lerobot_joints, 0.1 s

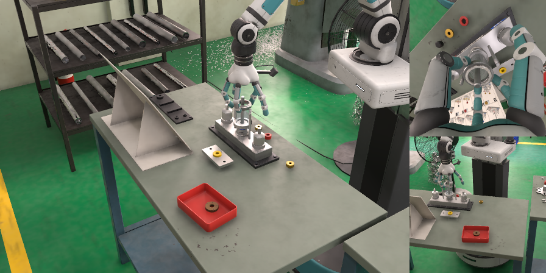R joints -3 21 116 0 43 -15, 530 29 161, 0 0 -100, 95 32 0, 54, tips 0 -35 146, 89 -29 145, 21 29 146, -20 28 146, -89 -29 145. Torso joints 752. Base. Camera 906 1274 857, -16 -83 -54, -98 21 -3
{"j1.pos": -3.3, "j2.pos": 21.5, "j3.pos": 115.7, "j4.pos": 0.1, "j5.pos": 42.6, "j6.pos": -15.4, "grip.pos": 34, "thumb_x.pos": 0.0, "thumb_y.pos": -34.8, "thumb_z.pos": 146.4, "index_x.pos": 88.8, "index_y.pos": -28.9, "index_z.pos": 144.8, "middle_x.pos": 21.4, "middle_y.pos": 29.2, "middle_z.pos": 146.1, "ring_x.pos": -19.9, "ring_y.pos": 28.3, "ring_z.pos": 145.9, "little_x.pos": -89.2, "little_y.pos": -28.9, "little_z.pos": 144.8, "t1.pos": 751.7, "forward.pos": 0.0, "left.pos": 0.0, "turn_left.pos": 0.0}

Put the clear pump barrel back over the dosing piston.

{"j1.pos": -3.3, "j2.pos": 23.5, "j3.pos": 116.1, "j4.pos": 0.1, "j5.pos": 40.2, "j6.pos": -15.4, "grip.pos": 25, "thumb_x.pos": 0.0, "thumb_y.pos": -24.6, "thumb_z.pos": 142.8, "index_x.pos": 88.8, "index_y.pos": -29.0, "index_z.pos": 144.7, "middle_x.pos": 14.8, "middle_y.pos": 20.8, "middle_z.pos": 142.5, "ring_x.pos": -13.8, "ring_y.pos": 21.8, "ring_z.pos": 142.8, "little_x.pos": -89.0, "little_y.pos": -28.8, "little_z.pos": 144.9, "t1.pos": 751.8, "forward.pos": 0.0, "left.pos": 0.0, "turn_left.pos": 0.0}
